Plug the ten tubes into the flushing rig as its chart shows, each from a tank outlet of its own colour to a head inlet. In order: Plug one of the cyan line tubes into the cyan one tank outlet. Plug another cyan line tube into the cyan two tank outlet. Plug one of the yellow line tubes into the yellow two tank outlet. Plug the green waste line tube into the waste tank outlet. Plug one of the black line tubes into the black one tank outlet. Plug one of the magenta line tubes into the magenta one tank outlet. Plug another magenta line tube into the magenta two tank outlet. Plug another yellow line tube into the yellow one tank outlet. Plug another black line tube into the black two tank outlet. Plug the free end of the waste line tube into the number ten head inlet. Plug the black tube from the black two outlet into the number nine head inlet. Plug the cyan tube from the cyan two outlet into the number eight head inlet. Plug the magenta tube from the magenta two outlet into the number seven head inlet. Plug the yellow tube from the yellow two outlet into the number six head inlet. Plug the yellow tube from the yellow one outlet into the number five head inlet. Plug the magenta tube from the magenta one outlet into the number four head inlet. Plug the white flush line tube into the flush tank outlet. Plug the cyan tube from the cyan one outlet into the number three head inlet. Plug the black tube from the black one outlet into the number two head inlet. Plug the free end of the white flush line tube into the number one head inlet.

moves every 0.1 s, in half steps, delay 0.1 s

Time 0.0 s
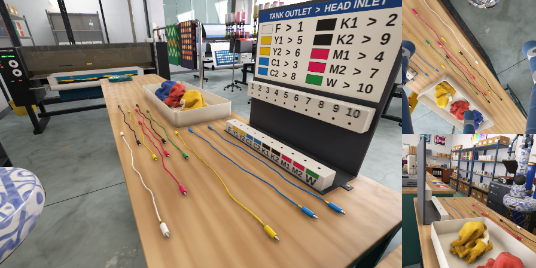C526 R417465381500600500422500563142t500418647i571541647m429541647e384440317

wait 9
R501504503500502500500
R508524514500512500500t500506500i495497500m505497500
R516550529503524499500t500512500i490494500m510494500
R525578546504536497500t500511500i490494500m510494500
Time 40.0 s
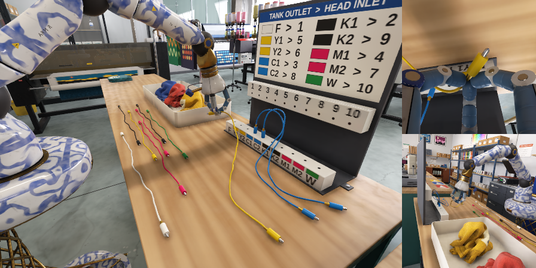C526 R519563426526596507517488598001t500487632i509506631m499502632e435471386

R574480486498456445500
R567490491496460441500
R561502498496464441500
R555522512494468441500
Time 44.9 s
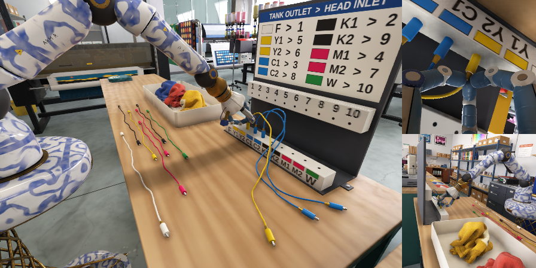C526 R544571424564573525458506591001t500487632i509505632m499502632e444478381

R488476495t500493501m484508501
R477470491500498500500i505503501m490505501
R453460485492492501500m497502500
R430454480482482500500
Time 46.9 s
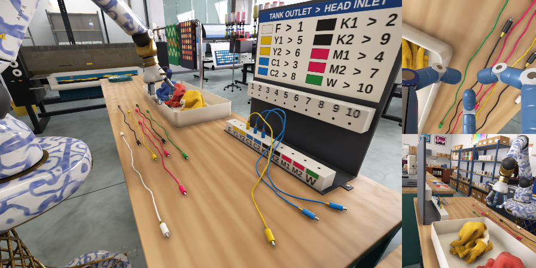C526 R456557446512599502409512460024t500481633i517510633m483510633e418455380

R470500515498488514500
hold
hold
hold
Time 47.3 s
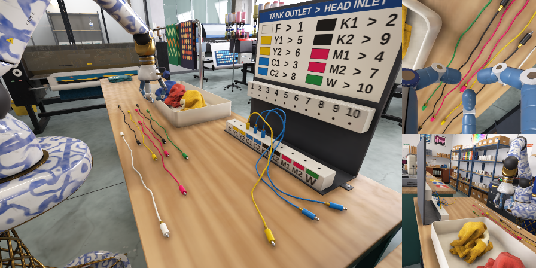C526 R448557449501600501413501450024t500481633i517510633m483510633e420457381

B500498500
B501490500
R500498500 B501478500
B501467500
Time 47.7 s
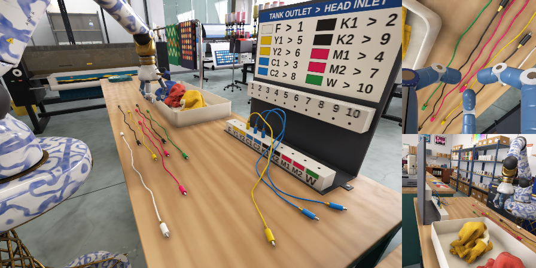C526 R448557448501600501413501450024t500481633i517510633m483510633e421457380

B501458500
B501450500
R502500498 B502444500
B502442500
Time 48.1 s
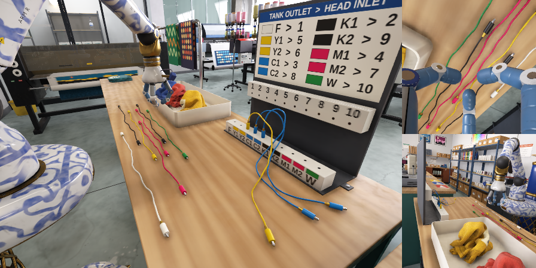C526 R457557434501600501413501450024t500481633i517510633m483510633e430457365

B502442501
B501443501
B501448500
B501454500
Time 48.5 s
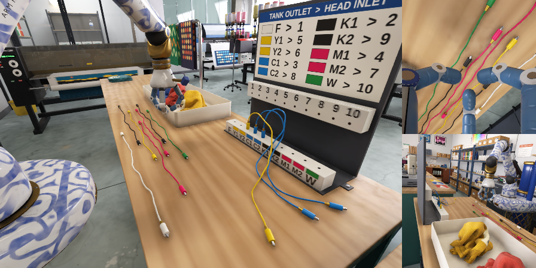C526 R470557412500600501413501450024t500481633i517510633m483510633e442457344

B502463500
B501473500
B500484500
hold
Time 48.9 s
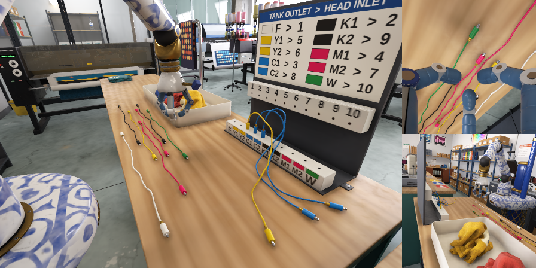C526 R478557398500600501413501450024t500481633i517510633m483510633e451457330

hold
hold
hold
R502524496500500502500
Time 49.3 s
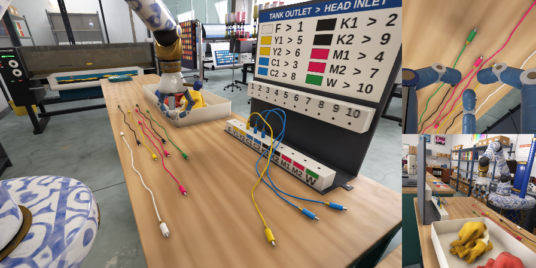C526 R479557397500600501413501450024t500481633i517510633m483510633e451457329

R507552495
R509576493500502502500
R509584491
R507572493500502498500
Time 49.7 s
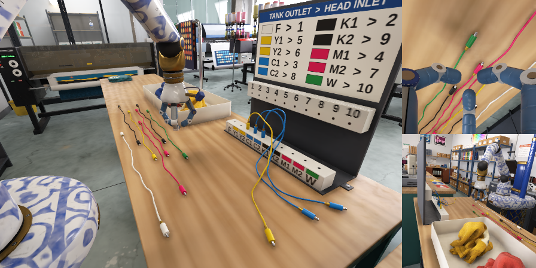C526 R480567396499600500413499451024t500481633i517510633m483510633e455460331

R505550494
R502524496
R502508498
hold
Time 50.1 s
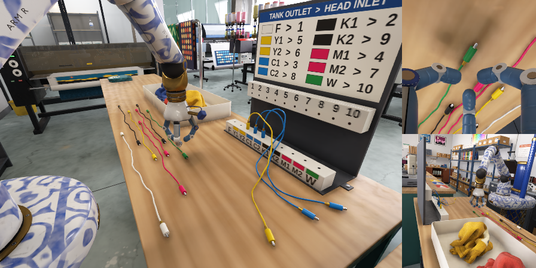C526 R481578395500600500413500452024t500481633i517510633m483510633e458465334

hold
R498498500
hold
R500512502500502500500
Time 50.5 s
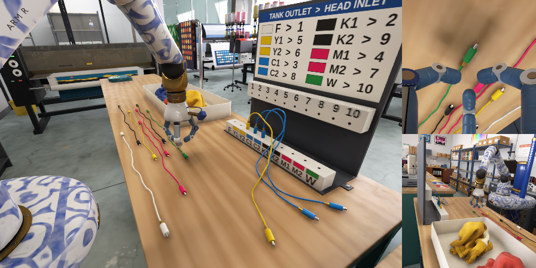C526 R481578395500600501413500452024t500481633i517510633m483510633e458465334

R499534506500504500500
R499550510500506500500
R501552506
R502544504
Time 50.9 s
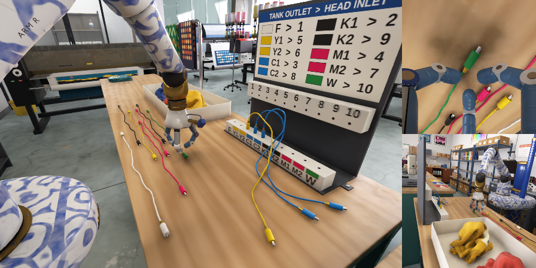C526 R481586396500600500411500454024t500481633i517510633m483510633e460468337

R500532500
R498518500
R500508498
hold
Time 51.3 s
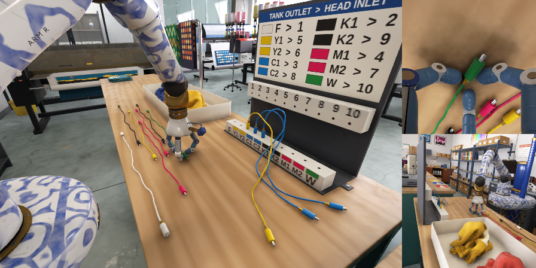C526 R481592396500600500411500454024t500481633i517510632m483510632e462472340

R500502500t500499500
hold
Rt500504500i496498500m504498500
hold
Rt500504500m504498500
Rt500504500i496498500m504498500
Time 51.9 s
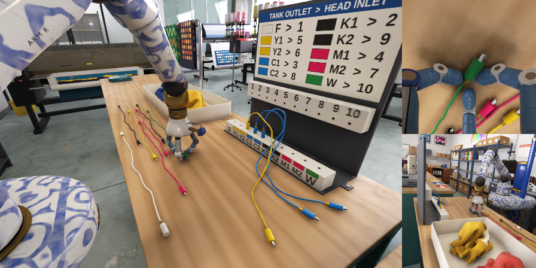C526 R481592396500600500411500454018t500484632i515509632m485509632e461472340

Rm504498501
Rt500498501i501500501m503498501
Rm504497500
Rt500498500m504497500
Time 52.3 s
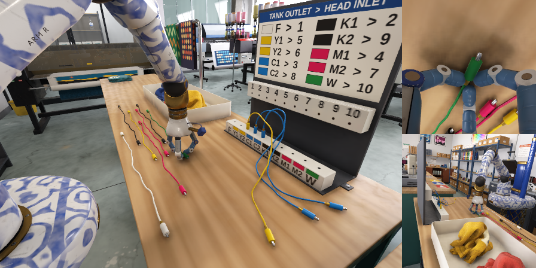C526 R481592396500600500411500454012t500486633i513508632m490507632e461472340

Rm504497500
Rm504498500
Rm504498500
Rm504498500
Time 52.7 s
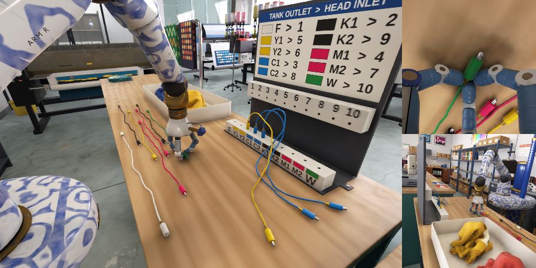C526 R481592396500600500411500454010t500484632i513508632m494504632e461472340

Rm504497500
Rm504497500
Rt500503499i497499499m502499498
Rt500505498i494497497m504497496
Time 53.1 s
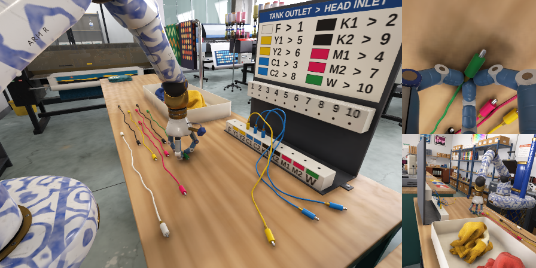C526 R481592396500600500411500454007t500484632i513507632m498502633e461472340

Rt500507496i492495494m506496493
Ri493496496m507495494
Rt500505498i496497498m506496496
Rt500503499i497498499m504497497
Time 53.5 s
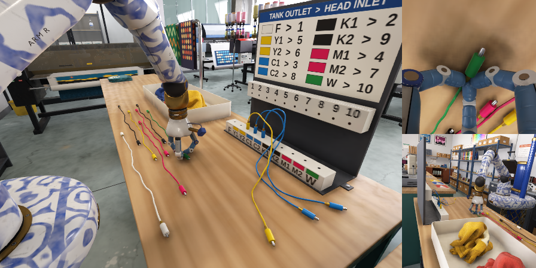C526 R481592396500600500411500454002t500486631i509505630m498502631e462472340

Rt500504499
Rm505497496
hold
R505488492t500504498i496498498m505496496
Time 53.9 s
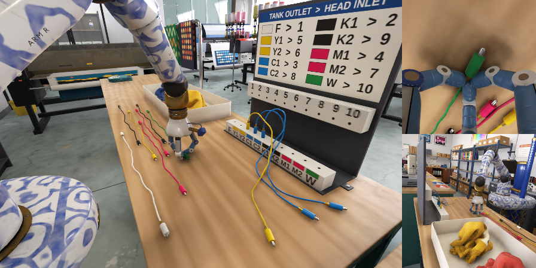C526 R481592396500600500411500454002t500487632i510506631m498502632e461472340

R512464479
R522436464
R532414449
R541408436t500505498i495497497m506496496
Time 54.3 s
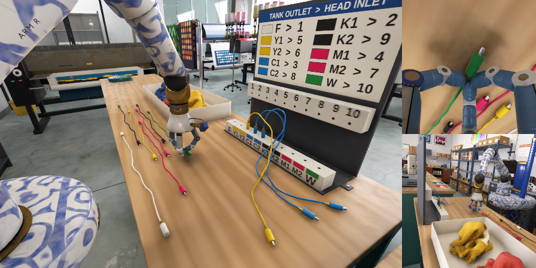C526 R483585392500600501411501454002t500487632i510506631m498502632e461467335

R548410427t500505497i495497496m507495494
R553416421t500506497i494496496m508495494
R553420417
R554424415
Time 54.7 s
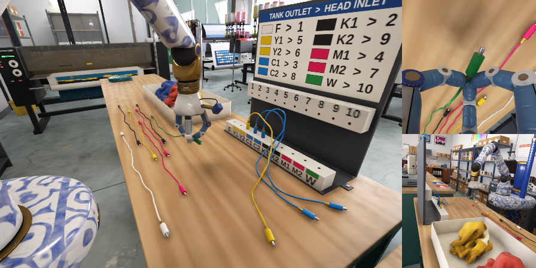C526 R493566377500600501411501454002t500487632i509506631m498502632e457457319

R556424416e475472455
R555422418498500500500t500506496m508494493e474478461
R555422418
R556424416498504502500
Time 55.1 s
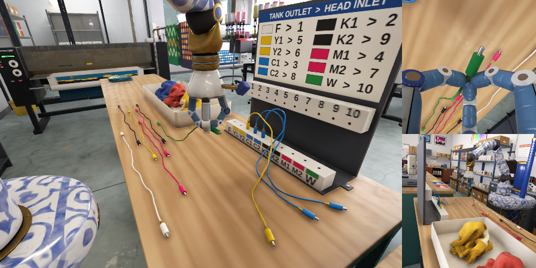C526 R505549360500600501411501454001t500487632i509505631m498502632e452450308

R555424418498510502500i493496496
R555424418498518502500
R556422416500528502500
R556424416500536502500
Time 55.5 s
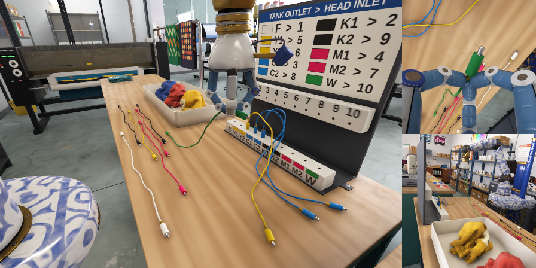C526 R517532342500600501408500461001t500487632i509505631m498502632e449448301

R555426418500540502500
R555424418502542502500
R556424416504542500500
R558424416506542499500
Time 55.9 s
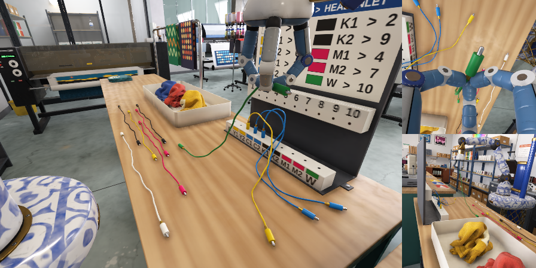C526 R529516324499600502401499488001t500487632i509505632m498502632e452449296

R557426418510544499500
R558460450515546496500
R558518504519548492500
R555564550524548486500
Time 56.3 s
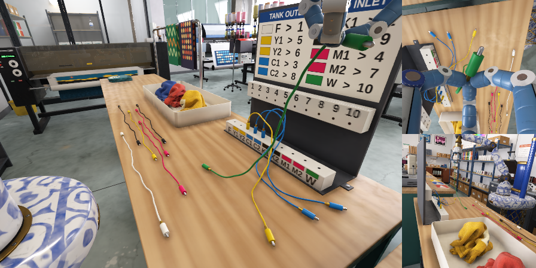C526 R541502308502599510402500520001t500487632i509505632m498502632e459454292

R550586572528546483500
R546590575530544479500
R544590577530544479500
R544590579533544477500
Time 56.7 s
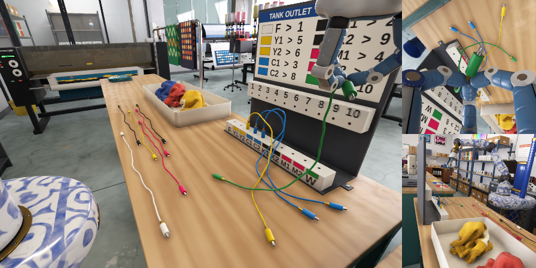C526 R552518321518595525414503551001t500487632i509505632m498502632e460455292

R542590579535542474500
R542592579538540468500
R542594579538540466500
R544594579538540466500
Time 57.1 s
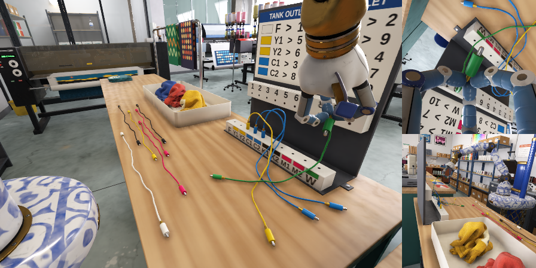C526 R562536338544582538434500575001t500487632i509505632m498502632e461456293

R544594577538538466500
R549588570531532471500
R560580561520522480500
R559568551511512489500
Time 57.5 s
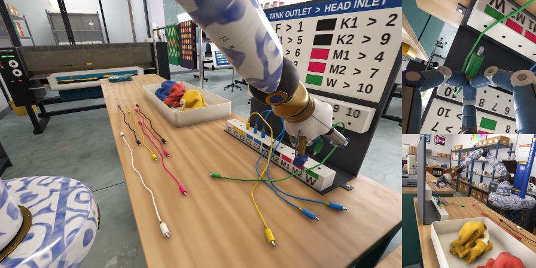C526 R573555353570559540455492589001t500487632i509505632m498502632e476469291

R546550537
R526528521502500496500e527544509
R509512509e512522497
R502504502t500505497i495497496m507495494e504508496
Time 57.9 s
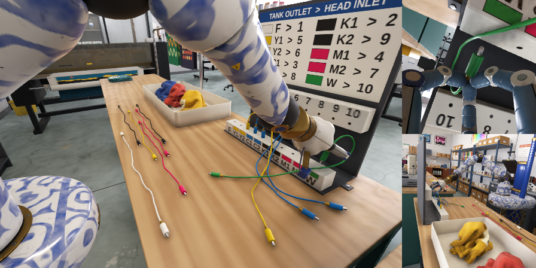C526 R583566361574554539459490591001t500487632i509505632m498502632e486483295

Rt500504498i496498497m506496496e502502500
hold
hold
Rt500505497
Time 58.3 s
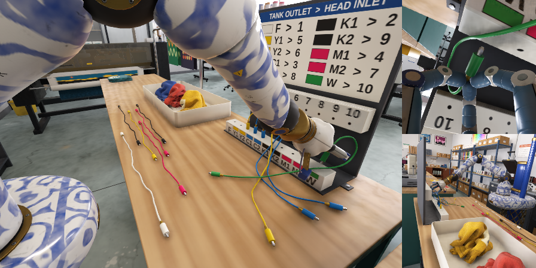C526 R584566361575553540459490591001t500487633i509505632m498502633e486484295

hold
hold
hold
hold
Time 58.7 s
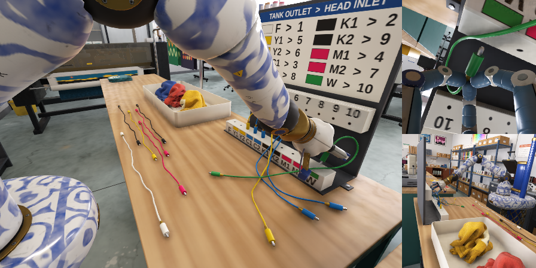C526 R584566361575553540459490591001t500487633i509505632m498502633e486484295

hold
R502508502
R502514502
R500516502
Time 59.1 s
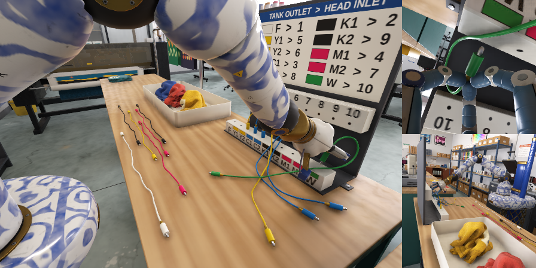C526 R584567362575553540459490591001t500487633i509505632m498502633e486484295

R500512500
R500510500
R498508500
R494504497497500506500
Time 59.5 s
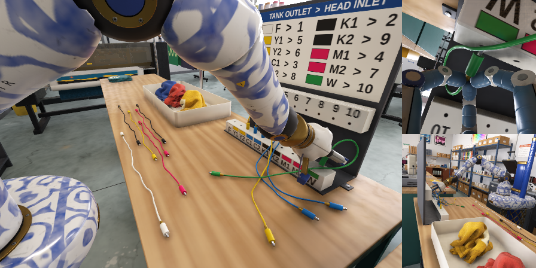C526 R584570362575553540459490591001t500487633i509505632m498502633e488486295

R490500495495500511500i495497497m507495495
R487500493492500515500t500506497i494497496m508495494
R485500492490500517500t500507496i493496495m509494493
R485500490490502519500m509494492
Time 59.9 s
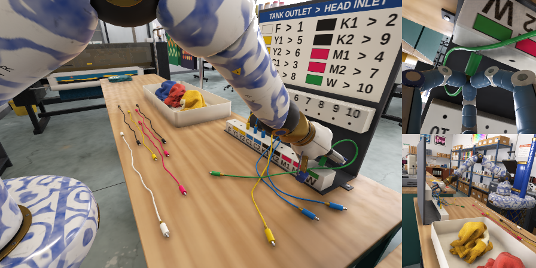C526 R582570361571559538460490591001t500487633i509505632m498502633e485482300

R485502492490502519500
R485504492490500517500
R489504493492500515500
R492504495
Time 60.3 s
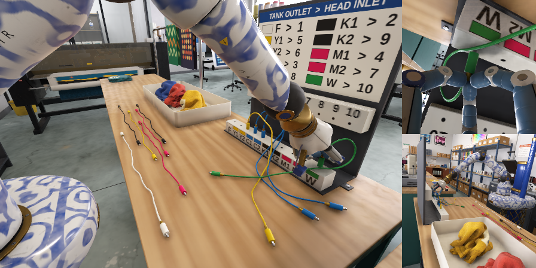C526 R579570359563570534461492592001t500488633i509505632m498502633e480477311

R496504498
hold
hold
R498510500
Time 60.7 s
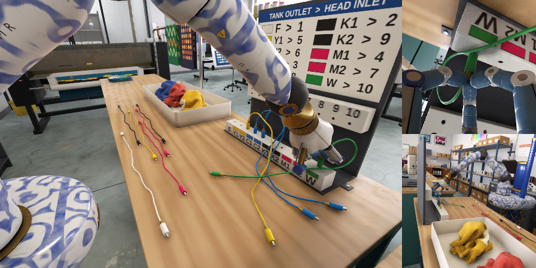C526 R578570359561572532461492592001t500488633i509505632m498502633e479476314

R498514500500500502500
R498518500
R498522500
R498524500
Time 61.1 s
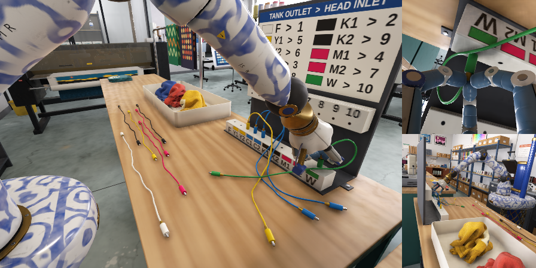C526 R578570359561572532461492592001t500488633i509506631m498502632e479476314

R498526500
R498520500
hold
hold
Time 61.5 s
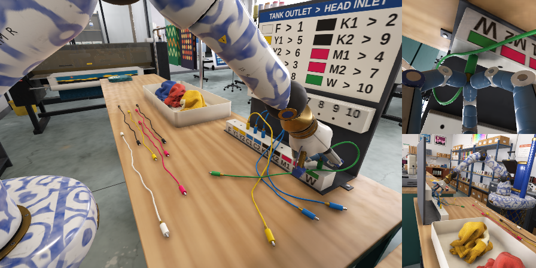C526 R579571358561572532461492592001t500488632i509506631m498503632e480477314

R498512502t500505497i495496496m507495495
R498502500t500500499i500499499m498500498
R500494500t500495500i506503501m488505500
R498486500500500502500t500493501i508504502m485507501
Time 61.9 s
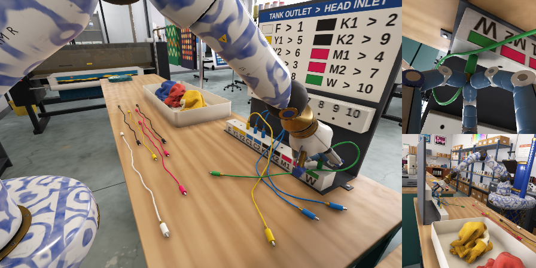C526 R578571358561573532461492592002t500487632i509506631m498503632e479477314

R494478495t500493500i507504501m485507501
R483474490t500497500m493504501
R460462482498498500500i502501500
R436450477496492502500e450436474
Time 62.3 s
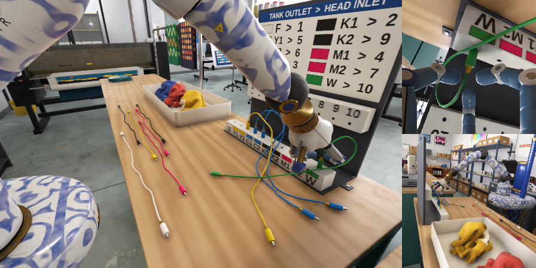C526 R577568358560573532461492592024t500480632i516510632m482510632e477473314

R406458478490478503500m501500500e441432465
R387476484481466504500e440436463
R379488501477458506500
R381496523477456508500
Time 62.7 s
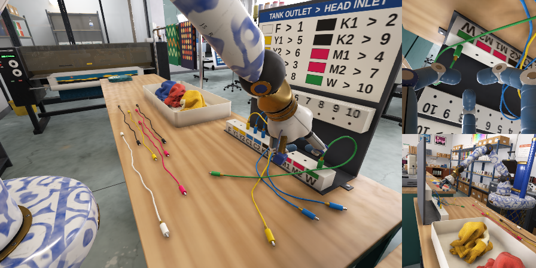C526 R558559353555576534449498586024t500480632i517510632m483510632e466460306

R388506552477456508500
R398510571479458508500
R401514582477458508500
R403512580477460508500
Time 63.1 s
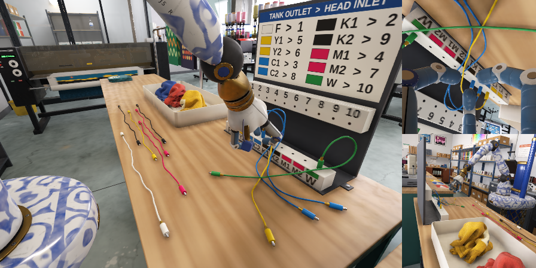C526 R534560363540584537425508565024t500480632i517510632m483510632e455453310

R401512580479460508500
R401512580479460506500
R403512582479458506500e466504557
R403512582479458506500
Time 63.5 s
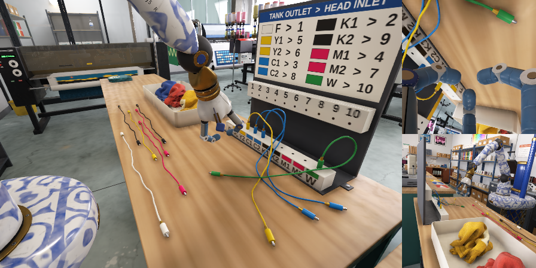C526 R513563380526591533409512539024t500480632i517510632m483510632e448452321

R403512582479458506500
R401512582479460506500
R403512582479460506500
R401512582479460506500
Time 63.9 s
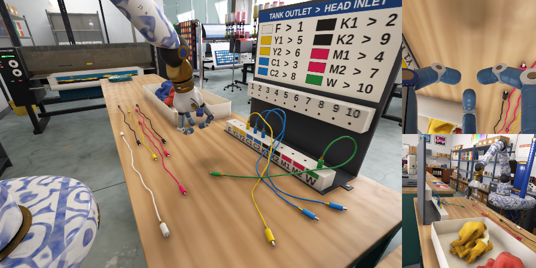C526 R492565397514596524401513508024t500480632i517510632m483510632e441454333

R403512582479460506500
R405514580479460506500e479540564
R409528577479458506500e480550570
R418540567481462504500
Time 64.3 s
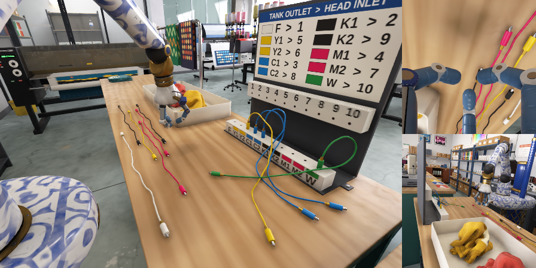C526 R470568414505599511403507476024t500480632i517510632m483510632e437461346

R442544548485470504500
R467540527492480503500
R487524511498490502500
hold
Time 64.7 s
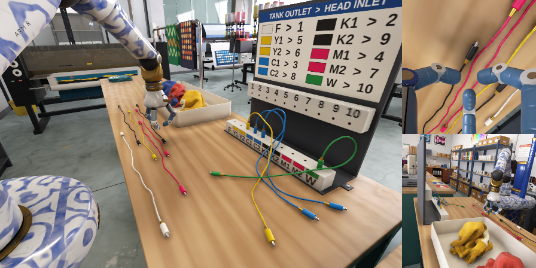C526 R457577424500600500411500454024t500480632i517510632m483510632e435472358

hold
hold
R500500500
R502502498t500497500i503501500m497501500
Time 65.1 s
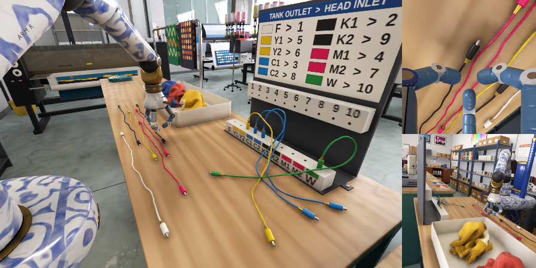C526 R457578425500600500412500453024t500480632i517510632m483510632e436472358

R513518493504500500500t500491500i507504500m492504500
R521534490508500499500t500489500i510506500m490506500
R521540490t500492501
R513538493504500500500t500496500
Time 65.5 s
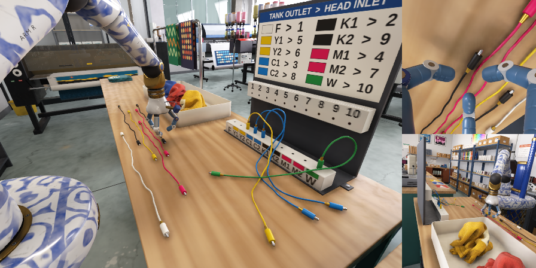C526 R460583424500600504412502453042t500471632i525514632m475514632e437473358

R506530497
R502522498
R500516500
R500512500
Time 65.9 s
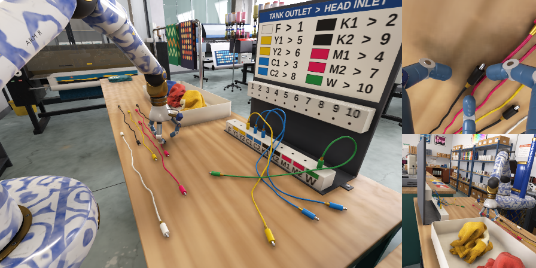C526 R461589423500600505412502453048t500468632i528516633m473516632e440476359

R500506500
hold
R500500500
hold
Rt500502500i498499500m502498500
R499500508t500508500i493496500m507496500
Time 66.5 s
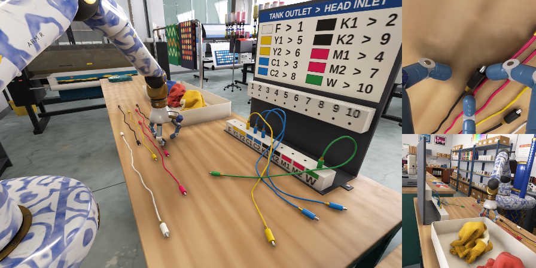C526 R461590423500600505412502453048t500468632i528516633m473516632e440477359

R500500518t500511500i490494500m510494500
R499498524t500506500i494496500m504497500
R499498524t500504500i495497500m504497500
R498500522t500498500i499500500m501500500
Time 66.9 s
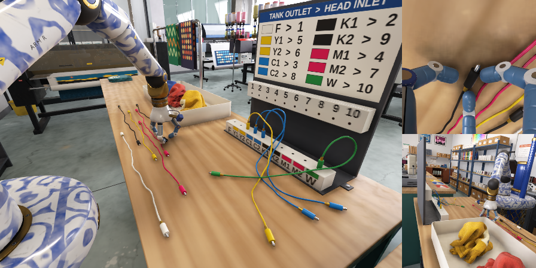C526 R461590426500600505412502453030t500478633i520511633m480511633e440479361

R497500524t500503498i494496496m507496496
R498500522t500501500i499499500m502499500
R500500522t500502499i496498498m504498498
R508500517t500507497i490495495m509495495
